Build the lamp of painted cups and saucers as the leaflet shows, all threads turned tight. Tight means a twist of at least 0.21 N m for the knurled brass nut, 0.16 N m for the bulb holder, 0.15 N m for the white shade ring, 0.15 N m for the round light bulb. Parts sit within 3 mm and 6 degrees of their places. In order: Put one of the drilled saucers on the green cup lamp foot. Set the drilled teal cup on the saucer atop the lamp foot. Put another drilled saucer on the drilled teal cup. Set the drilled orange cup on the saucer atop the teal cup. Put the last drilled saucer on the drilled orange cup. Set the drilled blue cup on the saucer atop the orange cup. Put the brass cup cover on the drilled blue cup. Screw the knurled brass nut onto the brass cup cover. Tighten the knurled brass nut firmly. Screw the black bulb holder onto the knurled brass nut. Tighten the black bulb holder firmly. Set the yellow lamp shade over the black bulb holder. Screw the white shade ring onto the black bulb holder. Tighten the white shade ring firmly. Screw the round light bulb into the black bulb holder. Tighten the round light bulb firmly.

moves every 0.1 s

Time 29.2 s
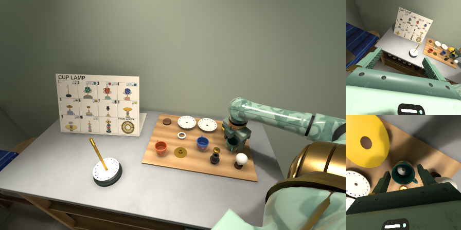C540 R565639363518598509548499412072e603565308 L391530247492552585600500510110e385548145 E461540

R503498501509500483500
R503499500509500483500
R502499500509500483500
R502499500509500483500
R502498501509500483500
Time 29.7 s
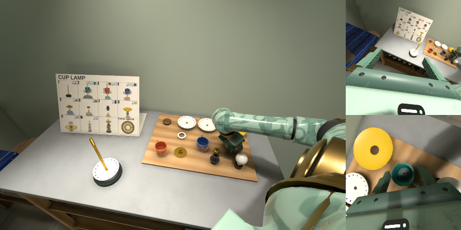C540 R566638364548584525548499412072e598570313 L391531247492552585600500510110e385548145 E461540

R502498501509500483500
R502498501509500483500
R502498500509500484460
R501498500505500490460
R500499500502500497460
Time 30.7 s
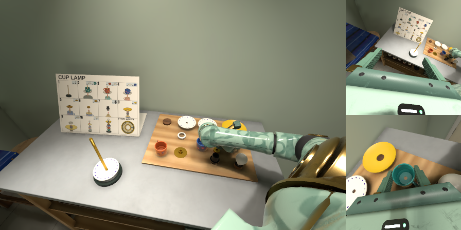C540 R566637364569563537548499412055e590582312 L391531247492552585600500510110e385548146 E461540

hold
hold
R500500500
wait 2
R499487500500498500500
R496474500500495500500e508491500
R486468497500491500500
R475468495500488500500
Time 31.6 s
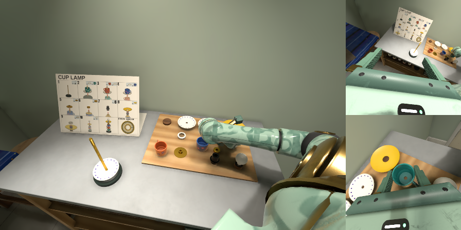C540 R563628364565563542555499416055e592579312 L391530247492552585600500510110e385548145 E461540

R469475495500488499500e492505504
R465483494500489499500e487498514
R464487494500490500500e485478530
R466487493500490501500e483464537
R468486492499490501500e481465533
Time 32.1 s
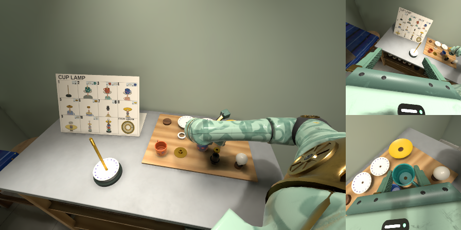C540 R544618360555563556572499430055e586571323 L391531247492552585600500510110e385548145 E461540

R467486492499490501500e477470529
R465486491499490500500e472473527
R462485492499490500500e468476524
R458483491499488501500e464478521
R454482490499486500500e460476520
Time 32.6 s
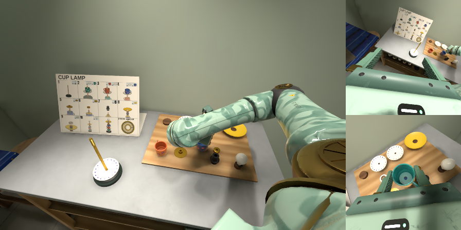C540 R526610356543564564583499445055e570557337 L391531247492552585600500510110e385548145 E461540

R452481490500486500500e457475518
R451480490500486501500e457475514
R451481489499486501500e458475510
R451481489499485500500e458474506
R451480489500485500500e459474502
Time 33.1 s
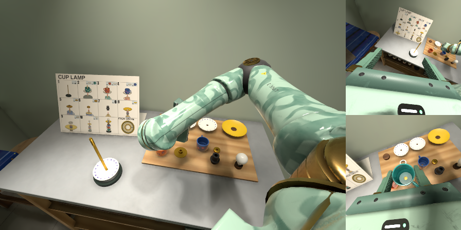C540 R497599350522564574596499472055e546542344 L392530247492552585600500510110e385547145 E461540

R451480489500486501500e462474499
R452481489499486501500e467478497
R452481489499485500500e472491496
R451481489500485501500e475500496
R451481489500485501500
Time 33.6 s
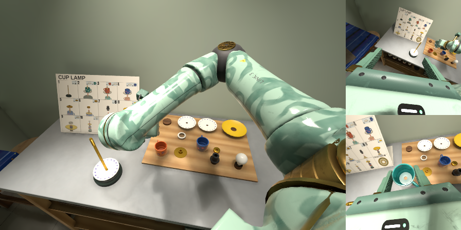C540 R470589344501564577600499499055e527534342 L391531247492552585600500510110e385548145 E461540

R452481489500485501500
R452481488500485501500
R451483488500485501500
R450486488500485501500
R450493488500485501500
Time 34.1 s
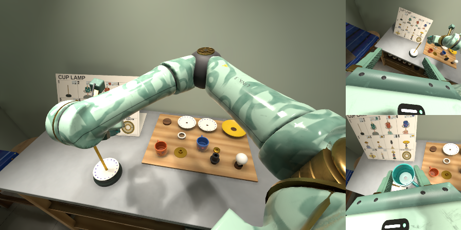C540 R442579337480565574596499527055e513537338 L391530247492552585600500510110e385548145 E461540

R452499489500485501500
R467508492500490501500e485521492
R485514496e492518495
R496511500
hold
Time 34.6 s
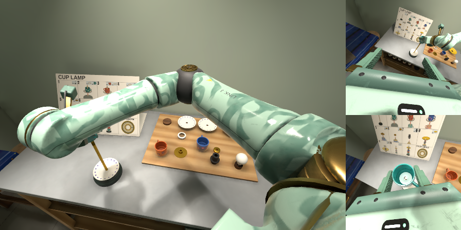C540 R427583333470565570592499540055e505545334 L392530247492552585600500510110e385548145 E461540

hold
R501500500
hold
R500501501
R500502502500500499500
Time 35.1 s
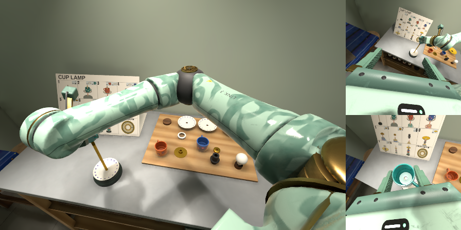C540 R427584333470565570592499540055e506545334 L392530247492552585600500510110e385548145 E461540

R500503502
R500504501
R500505500
R501506500
R501503500
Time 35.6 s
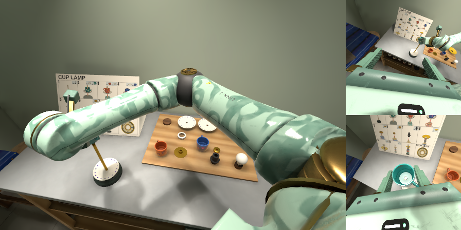C540 R427586334470565570592499540055e506547334 L392530247492552585600500510110e385548145 E461540

hold
hold
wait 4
R500514499500498500500
R500530499500495500500
R500538500500493501500
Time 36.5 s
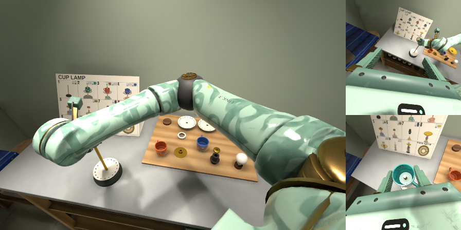C540 R427593334468565569590499543055e507551334 L392530247492552585600500510110e385548146 E461540

R500540500500492501500
R500542500500492500500
R500543500500492500500
R500543500500492500500
R500542500500492500500
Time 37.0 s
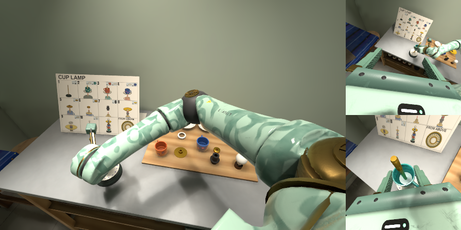C540 R427614333459565564584499555055e512562333 L392530247492552585600500510110e385548146 E461540

R500538500500492501500
R500532500500493501500e503509498
R501523500
R501513500
R500506500
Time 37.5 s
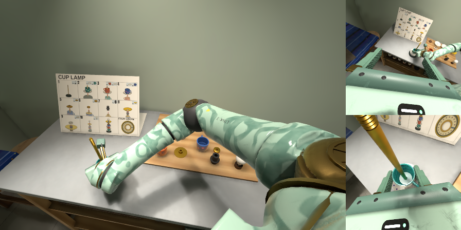C540 R427631333452565559577500563055e513568332 L392530247492552585600500510110e385547145 E461540

hold
hold
hold
R501502501500500500527
hold
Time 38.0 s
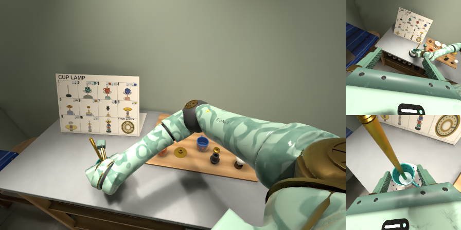C540 R427632333452564560577499563081e513568332 L392530247492552585600500510110e385548146 E461540

hold
hold
hold
R500499499
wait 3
R506488493
